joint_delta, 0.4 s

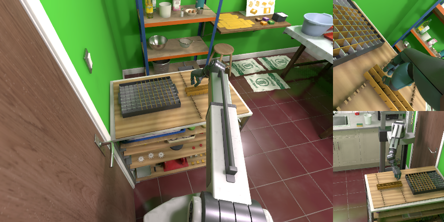R joints 19 88 183 30 -59 -50, 784 -155 987, 6 3 -100, 92 38 6, 8, tips 15 36 122, 24 59 122, 6 59 123, -9 32 78, -19 32 70. Torso joints 698. Base. Head -10 50. Camera 30 157 1673, 63 -11 -77, -17 -99 0

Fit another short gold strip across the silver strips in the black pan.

R546491501437569624501t500499500i500500501m500500500r500500500l500500500 B500500500
